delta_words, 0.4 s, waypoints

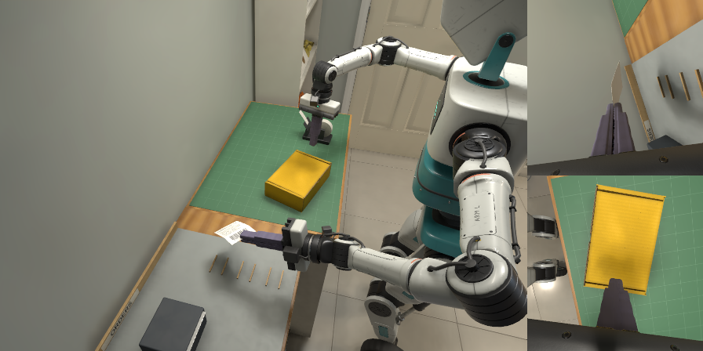R 189 686 975, -4 100 -6, -84 0 54, 0. L -39 682 534, -90 24 37, 17 96 -23, 0. Base. Camera 851, 1 66 75, 100 -1 0

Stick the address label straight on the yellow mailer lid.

R left 8 down 5 near 8 tipaway 1 tipright 1 L right 45 up 1 away 89 cw 25 close 1 B500500500
